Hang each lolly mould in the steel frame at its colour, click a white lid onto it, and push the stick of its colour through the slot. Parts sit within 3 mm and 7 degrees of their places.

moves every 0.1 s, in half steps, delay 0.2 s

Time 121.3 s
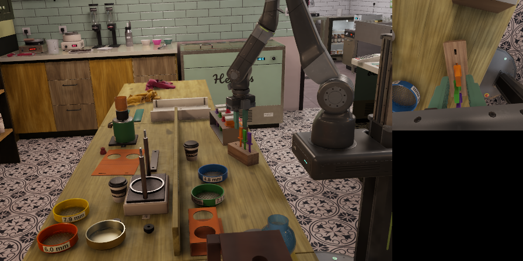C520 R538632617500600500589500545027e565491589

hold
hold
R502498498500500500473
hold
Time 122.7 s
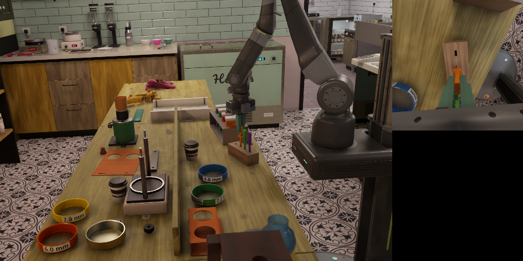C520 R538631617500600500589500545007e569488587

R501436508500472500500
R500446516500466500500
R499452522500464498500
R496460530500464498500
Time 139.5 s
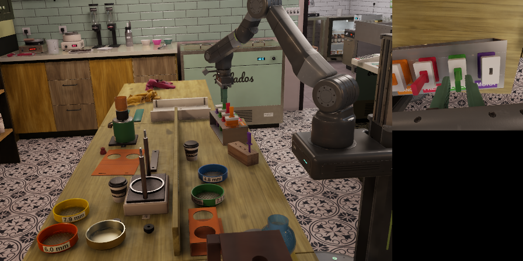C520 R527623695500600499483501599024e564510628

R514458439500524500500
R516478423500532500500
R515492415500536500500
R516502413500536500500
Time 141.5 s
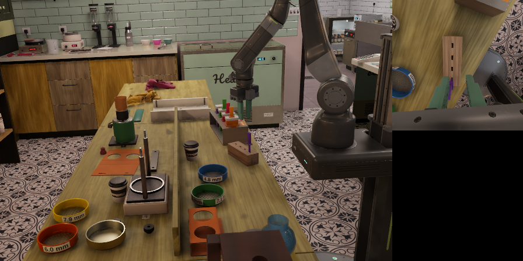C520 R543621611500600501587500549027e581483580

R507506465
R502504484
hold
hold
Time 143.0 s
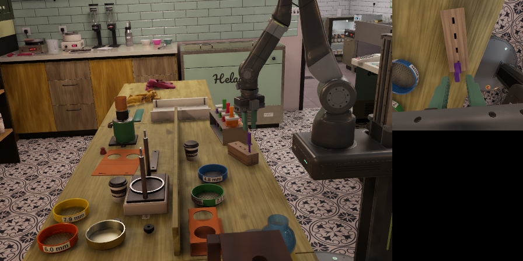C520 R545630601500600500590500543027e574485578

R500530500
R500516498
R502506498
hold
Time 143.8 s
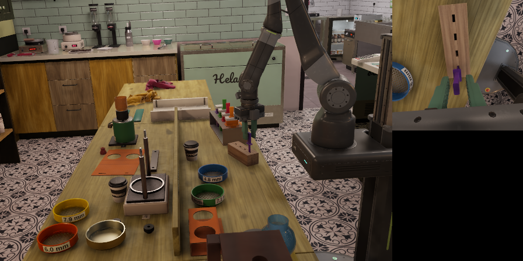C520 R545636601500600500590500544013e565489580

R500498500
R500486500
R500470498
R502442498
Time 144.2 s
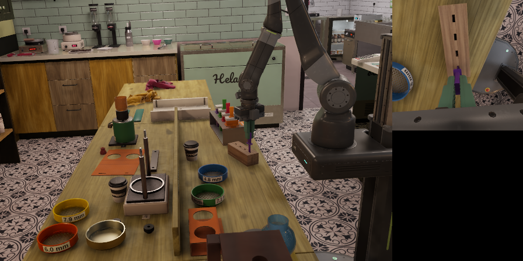C520 R545634601500600500590500544007e567488580

R502418500500498500500
R503402510500490500500
R505400525500480500500
R508416549500474500500
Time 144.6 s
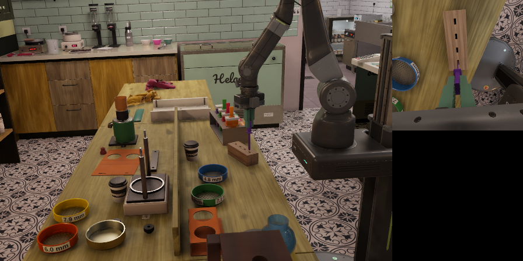C520 R545618602500600500588500547007e586481576

R508438574500472500500
R510466594502470498500
R510488604502468498500
R512500610500466500500
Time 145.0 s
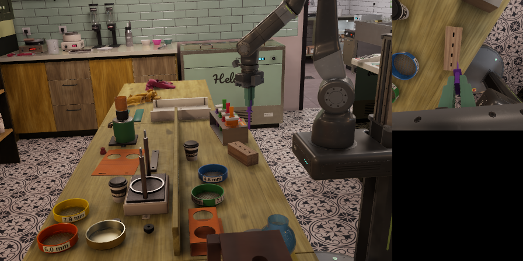C520 R547604617500600500577500564007e597478577

R512502610502466500500
R513502611502466498500
R513502611502468498500
R513502611502468500500
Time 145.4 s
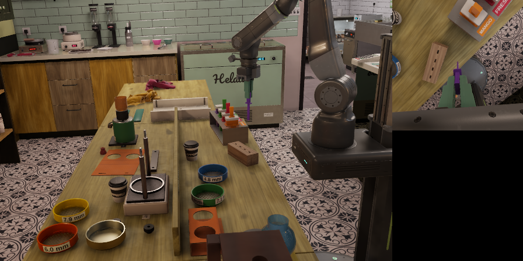C520 R549603640500600500558500582007e591481588

R512502610502468500500
R508500608502466498500
R504500607502466498500
R494500608500468500500
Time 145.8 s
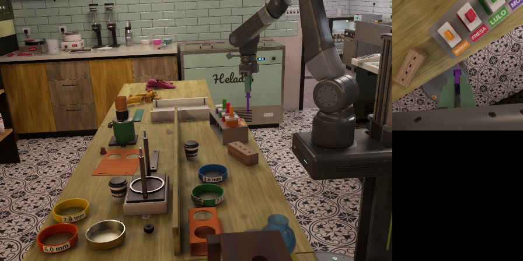C520 R551603665500600500536500593007e586486602

R484500607500468500500
R468500601502468500500
R455498595502468500500
R438498585502468500500
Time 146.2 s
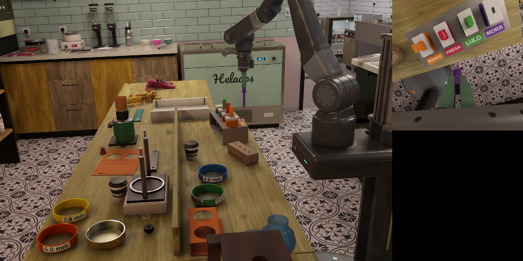C520 R547604688500600500512500599007e579494617

R427498575502468500500
R423500564502474500500
R430500553500480502500
R451502538500488502500
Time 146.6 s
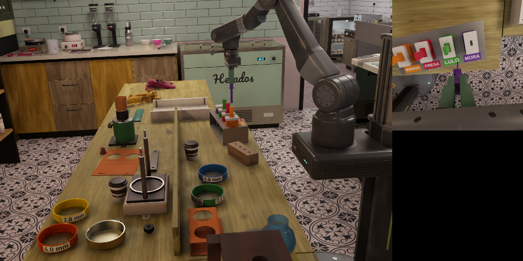C520 R530604707501600500487500599007e569507629

R471502522
R489500509
R498498500
hold
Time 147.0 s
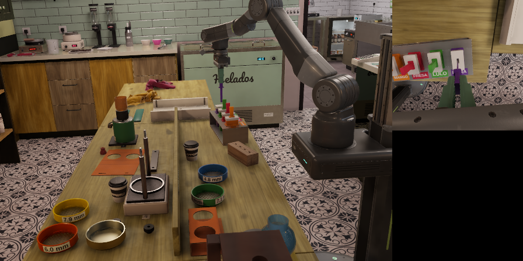C520 R524604712500600500484500599007e564514634

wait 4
R504496497500498500500
hold
hold
hold
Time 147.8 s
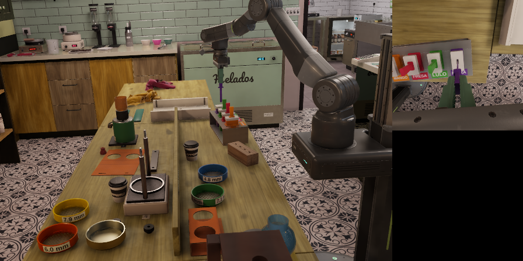C520 R524604712500600500483500599007e564514634

R500510498
R500520498
R502526498
R502528498
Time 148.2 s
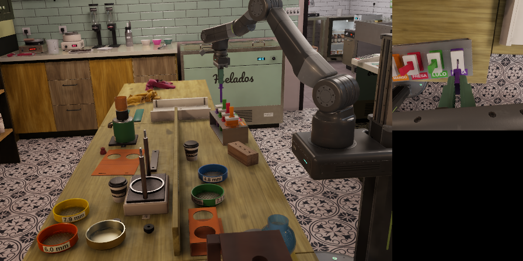C520 R524606712500600500483500599007e564515634

R502538498
R503548496
R500560498502500500500
R500564498
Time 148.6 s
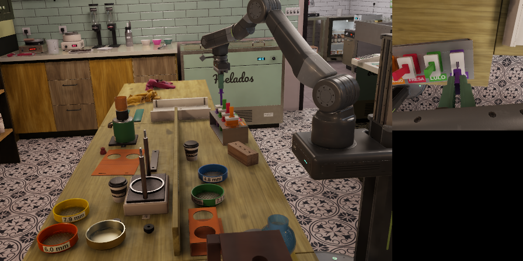C520 R524614712500600500483500599007e563517636

R500558498
R502546498
R502536498
R502526498
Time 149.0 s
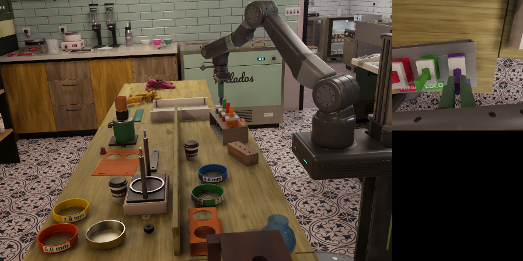C520 R524625712500600500483500599007e561521639

R500512498
R500502498
R500494498
R502488498
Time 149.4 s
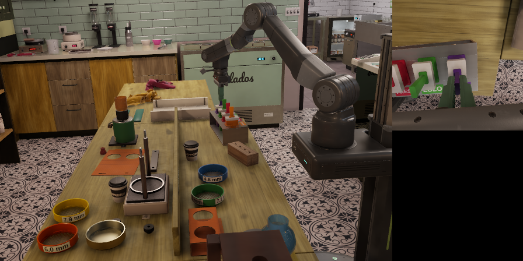C520 R524627712500600500483500599007e560523639

R503486496
hold
hold
hold
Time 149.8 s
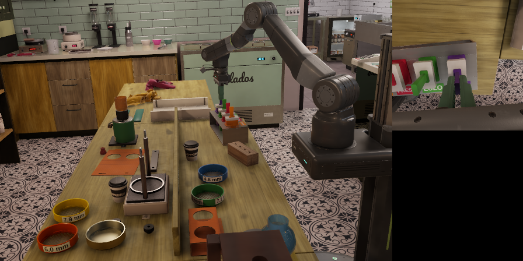C520 R524625712500600501483499599007e561521638

R502504498
R502510498500500500517
hold
hold
hold
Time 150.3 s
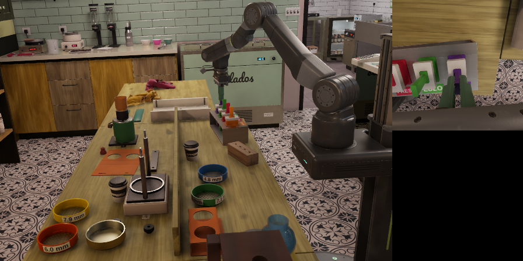C520 R524627712500600500483500599007e560522639

hold
hold
R500496498
R500488498
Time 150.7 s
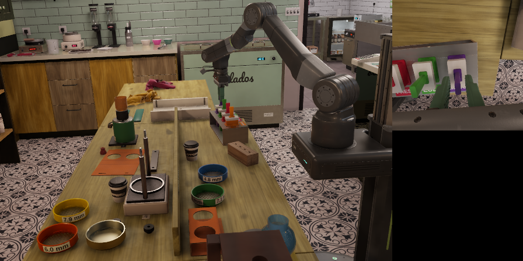C520 R524627712500600500483500599024e560522639

R502474498
R502450498
R502430498
R502422498
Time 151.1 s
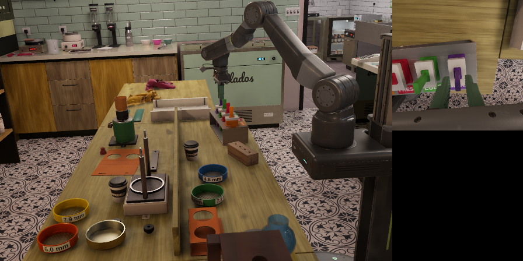C520 R524621712500600500483500599024e561520637

R502426498
R502444498
R502464498
R500484498
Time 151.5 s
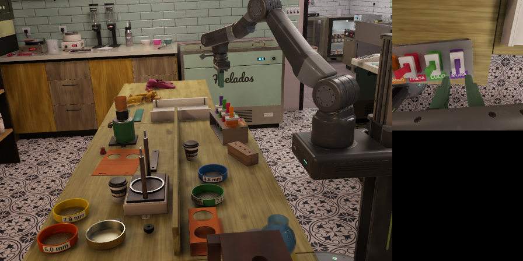C520 R524606712500600501483500599024e564514634

R500494498
hold
hold
hold
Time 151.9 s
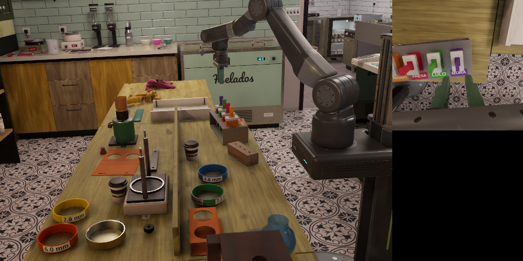C520 R524605712500600500483500599024e564514634

hold
hold
hold
hold
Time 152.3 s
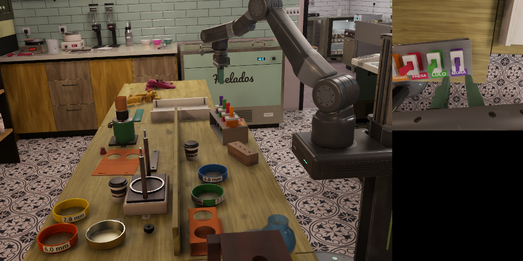C520 R524605712500600500483500599024e564514634

hold
hold
hold
hold
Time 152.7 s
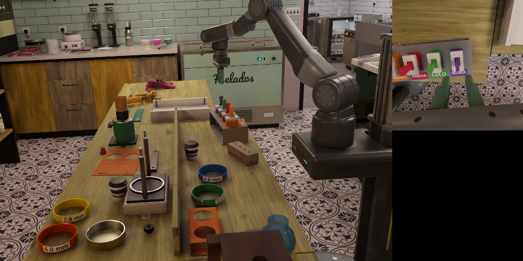C520 R524605712500600500483500599024e564514634

done
